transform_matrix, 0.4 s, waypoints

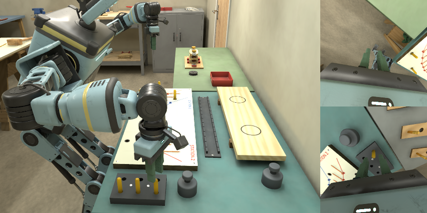R 463 -585 934, 0 0 -100, -41 -91 0, 30. L 362 378 1023, -1 0 -100, 34 -94 0, 21. Base. Camera 531 -1129 1406, -8 89 -45, 100 8 -2
right matrix: 0.913 -0.409 0.001 0.463 -0.409 -0.913 0.003 -0.585 0.000 -0.004 -1.000 0.934; gripper: 0.030
left matrix: 0.940 0.342 -0.006 0.362 0.342 -0.940 -0.001 0.378 -0.006 -0.001 -1.000 1.023; gripper: 0.021
base: 0.000 0.000 0.000

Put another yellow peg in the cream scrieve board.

right matrix: 0.913 -0.409 0.002 0.464 -0.409 -0.913 0.003 -0.584 0.000 -0.004 -1.000 0.902
